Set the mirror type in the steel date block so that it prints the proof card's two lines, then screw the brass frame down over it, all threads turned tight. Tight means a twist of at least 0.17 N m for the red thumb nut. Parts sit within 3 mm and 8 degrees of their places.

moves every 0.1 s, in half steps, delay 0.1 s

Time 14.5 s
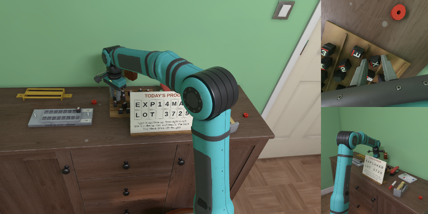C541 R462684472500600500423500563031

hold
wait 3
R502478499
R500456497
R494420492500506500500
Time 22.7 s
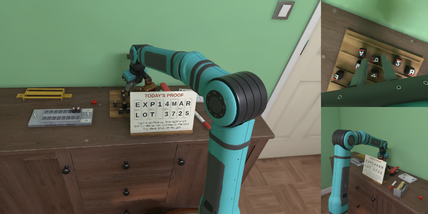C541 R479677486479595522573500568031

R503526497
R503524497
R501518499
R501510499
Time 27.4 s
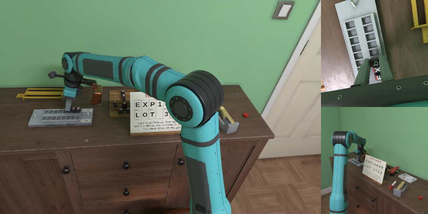C541 R414678442474596493486504599021

R500506500
hold
R498500502
hold
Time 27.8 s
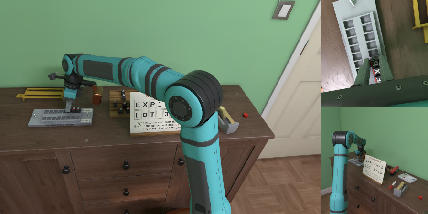C541 R414680442474596493486504599021

R498500500502500502500
R500502500503500506500
R500506498505500509500
R502508498507500509500
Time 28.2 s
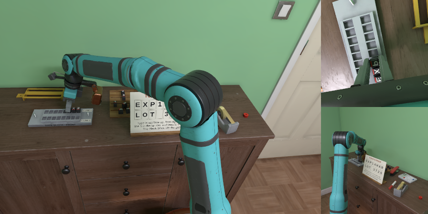C541 R414680442474596493486504599021

R502506498
hold
hold
hold
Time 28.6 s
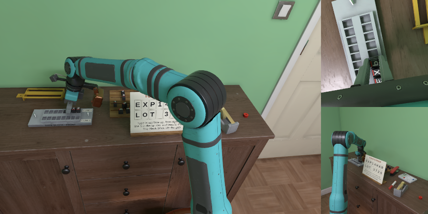C541 R414682442470595495486500599021

R500496498502502502510
hold
hold
hold
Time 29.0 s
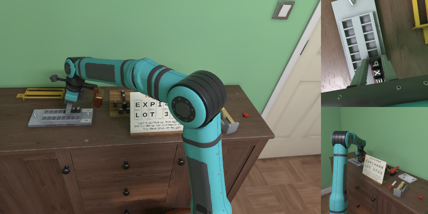C541 R414682442470595496487500599031

R502494498
R502482498
R504464499500498500500
R512434500504488499500
R526410501508474497500
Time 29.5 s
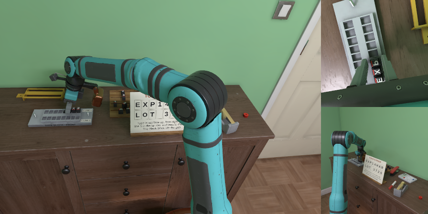C541 R414681442469595496487500599031

R550404505513454494500
R572416506518440489500
R591438510520428487500
R602458508520424486500
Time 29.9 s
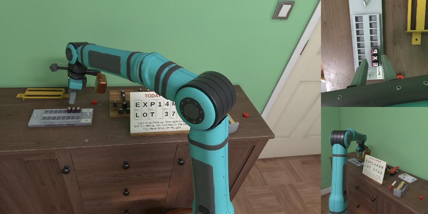C541 R421665443473596496465494593031

R609476511518422487500
R613486511518424488500
R613492513516422487500
R613498511515422486500
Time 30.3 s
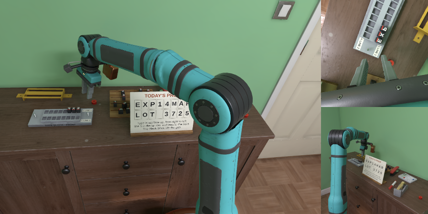C541 R438660445482598497427489567031

R611508511511422485500
R610518510510422485500
R603532510509424486500
R591546508507428486500
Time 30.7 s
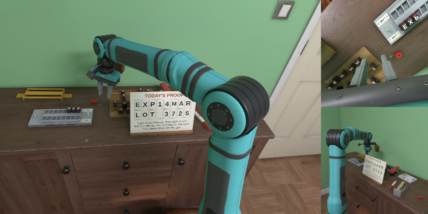C541 R457661447491600498404492526031

R570558506504442487500
R548566504502458490500
R528558501502476494500
R514546500502488498500
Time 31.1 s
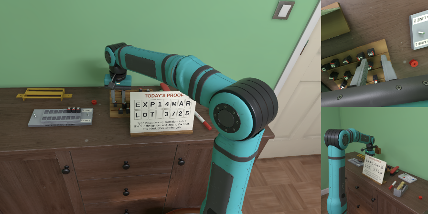C541 R469669448498600499400498492031

R506524499
R502510498
R500500498500500500500
hold
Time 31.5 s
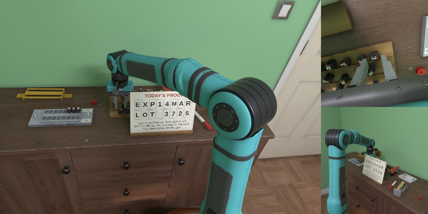C541 R472677449500600500401500484031

hold
R502502498500502500493
R502510498
R502516498
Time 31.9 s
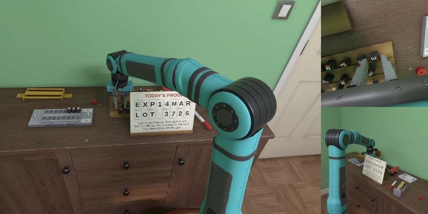C541 R472677449500600500401500484031

R502518498
R502514498
R502512498
hold
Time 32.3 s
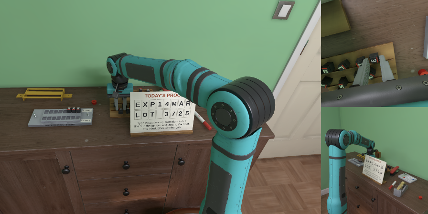C541 R472680449500600500401500484024

hold
hold
R502498498500500500476
hold
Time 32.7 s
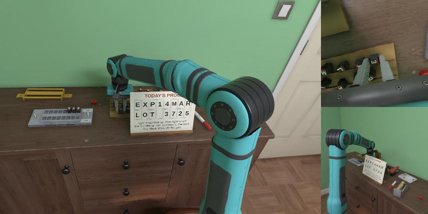C541 R472682449500600500401500484024

hold
hold
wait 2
R500482498
R500460498
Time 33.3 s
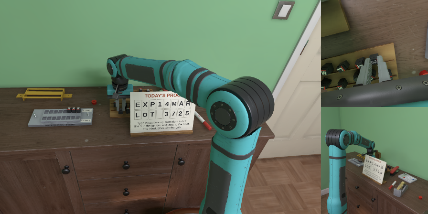C541 R472682449500600500401500484015

R493426495500494500500
R481402493500484500500
R452400484502462500500
R423416475502440498500
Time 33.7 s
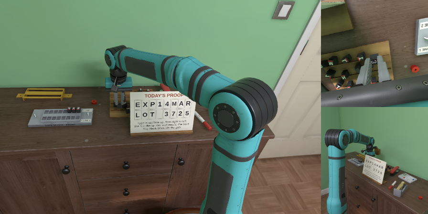C541 R470670448500600500402500479015

R399444469502426499500
R387466466501420496500
R384482465501420498500
R383490464499420497500
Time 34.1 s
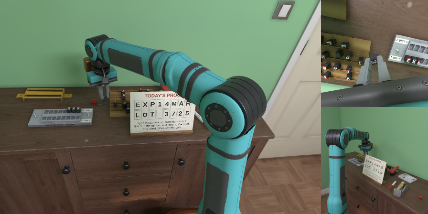C541 R453660443502600502420503440015

R382496463500420497500
R382498465500420497500
R382502464500420497500
R384506464501420497500
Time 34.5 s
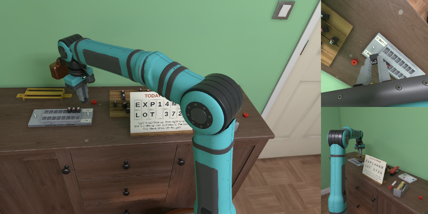C541 R435660438503600503451504413015

R389516466498422496500
R396528468499428496500
R417542474500444498500
R439552480500462498500
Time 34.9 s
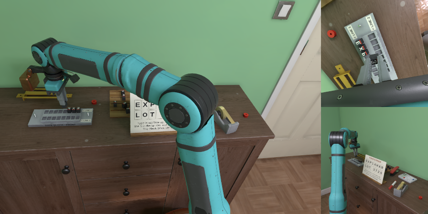C541 R413663432504600505501505400015

R467550486500480500500
R484540494
R498522498
hold
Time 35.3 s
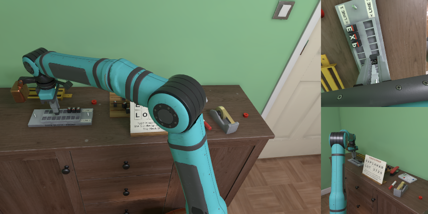C541 R407672430504600505514504401015

R502498498
hold
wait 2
R502498498
R502502498500498500500
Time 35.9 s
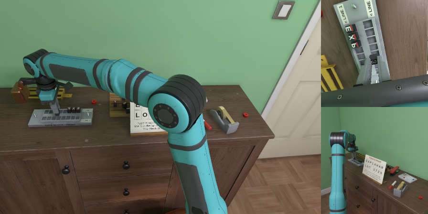C541 R407673430504600505513504401015

R502506498
R502510498
R502510498
R502512498
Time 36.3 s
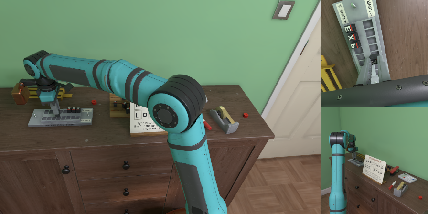C541 R407674430504600505514504401015

R502512498
R502512498
R502510498
R500508498
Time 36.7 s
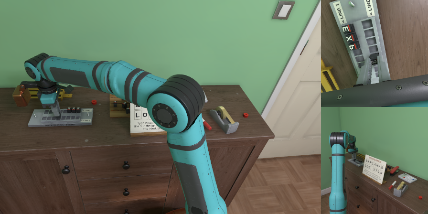C541 R407676430504600505514504401015

R500506498
R500504498
R501500496
R499498496
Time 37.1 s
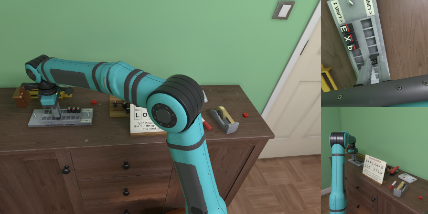C541 R406678430504600505514504401015

R501500496498500502500
R500502498495500503500
R502504498493500505500
R504506501493500505500
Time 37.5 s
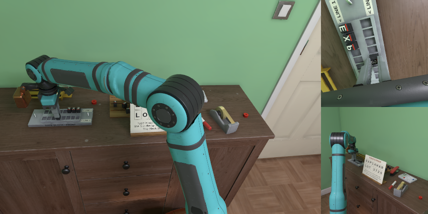C541 R406679430503600503514503401015

R504506501493500505500
hold
hold
hold
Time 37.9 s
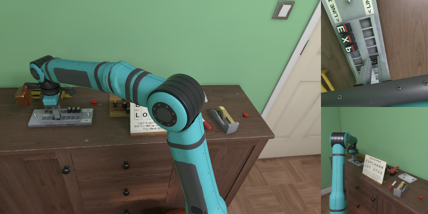C541 R407680430500600500514500401015

R502496498500500500516
hold
hold
hold
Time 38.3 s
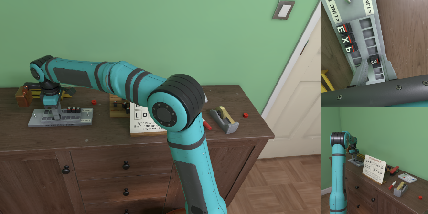C541 R407680430500600500514500401031

R500496498
R500482498
R502462498500502500500
R516430502498508500500
R535404507496518499500
R568402517492536497500
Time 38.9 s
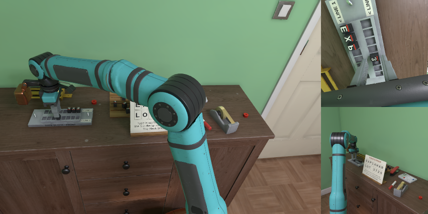C541 R407675430501600499513499401031

R600420524489554493500
R623450532484566489500
R633470533483568487500
R636486535486568486500
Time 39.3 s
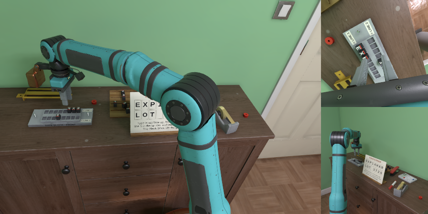C541 R421661434502600493486493401031

R639492535487568483500
R638496534487570481500
R640496535488570479500
R640502536489568479500
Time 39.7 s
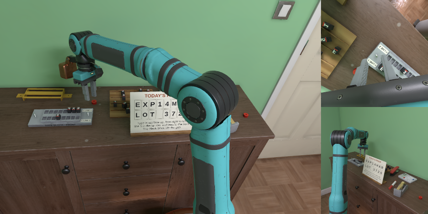C541 R441660440506598484451488413031

R639510534488566476500
R629526532490564476500
R618546529490560474500
R590562523494546480500
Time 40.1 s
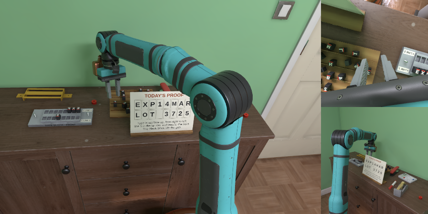C541 R468661447509596472417492445031

R562572515495532484500
R534564506
R516550502
R506528500501502498500
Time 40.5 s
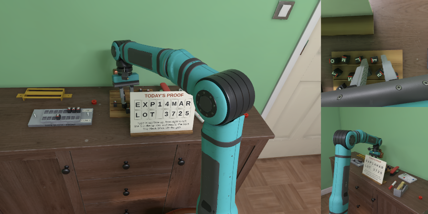C541 R479671450511593466406499465031

R503512499
hold
hold
hold
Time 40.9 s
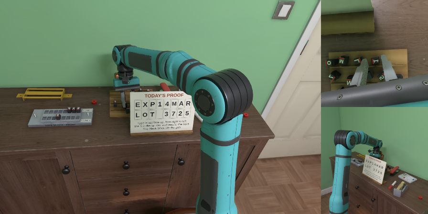C541 R481676450512593466406500467031

R501506498
R501516498
R503524499
R503526499
R503522499
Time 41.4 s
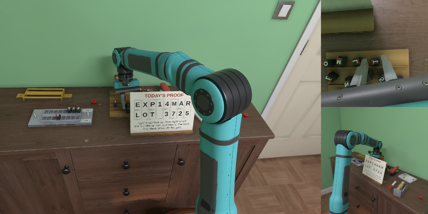C541 R481680450512593466406500467031

R501518498
R501512498
hold
hold
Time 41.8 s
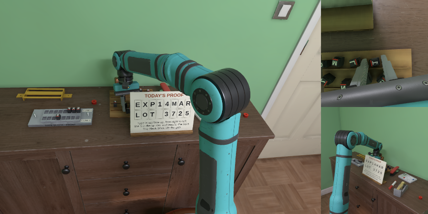C541 R480683450512593466406500467031

R503498499
R503498499500500500469
hold
hold
hold
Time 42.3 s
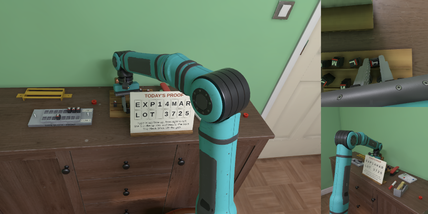C541 R481683450512593466406500467021

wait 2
R501480498
R501460498
R492424497502506501500
R480400495506518500500
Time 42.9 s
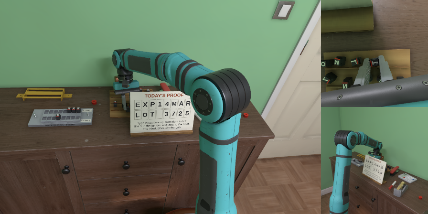C541 R480680450512593466406500467021

R454396493510538497500
R430410489514558496500
R408438488514570495500
R397458485515576496500
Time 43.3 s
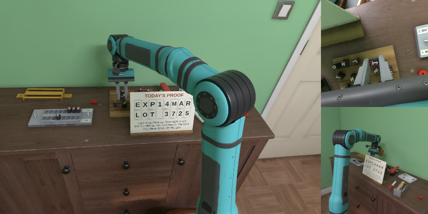C541 R472664449506595470401504490021

R391476484512578498500
R386486482510580501500
R387492483507580503500
R387496482505580503500
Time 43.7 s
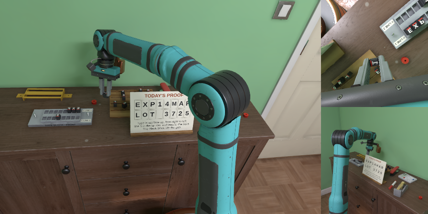C541 R453660447495597476407504536021

R387496484502578504500
R386498483500578504500
R388502484498578507500
R388508484497580508500
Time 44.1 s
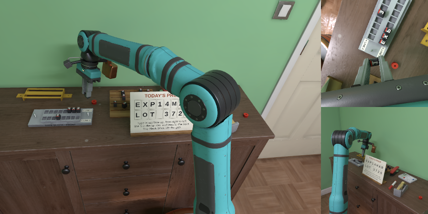C541 R433660444484597483433502574021

R394520485494576511500
R403532485494570510500
R424550489494556508500
R444560491494540506500
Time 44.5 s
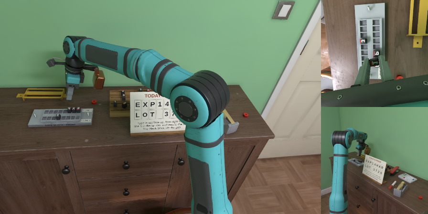C541 R415664442473596489471503596021

R468556494497524505500
R488542498
R498524498
R502508498
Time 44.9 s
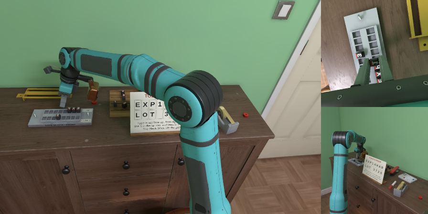C541 R409673441469595491485504599021

hold
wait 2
R502502498
R502506498
R502510498500502500500
